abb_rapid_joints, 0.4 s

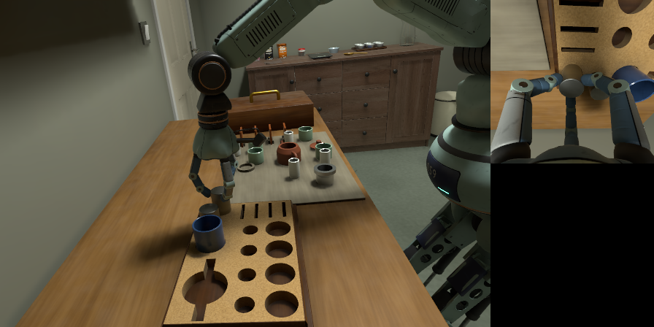R joints -13 45 68 -3 55 -43, 605 143 87, 5 1 -100, 54 84 3, 34, tips 0 -25 146, 20 12 145, -24 11 146. Torso joints 255. Base. Camera 520 782 437, 3 -91 -41, -99 1 -11
MoveAbsJ [-13.0,45.2,68.2,-2.9,54.8,-43.1], vmax, fine, tool0;
g_MoveTo 33.9;
Set_thumb [0.0,-25.3,145.5];
Set_index [19.8,12.3,145.0];
Set_middle [-24.0,10.6,146.2];
Set_torso [255.2];
Set_base [0.0,0.0,0.0];

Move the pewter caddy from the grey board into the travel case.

MoveAbsJ [-13.0,46.0,68.4,-3.0,53.8,-43.1], vmax, fine, tool0;
g_MoveTo 18.7;
Set_thumb [0.0,-15.2,141.9];
Set_index [6.9,4.4,138.7];
Set_middle [-10.7,3.8,140.5];
Set_base [-0.1,0.0,0.0];
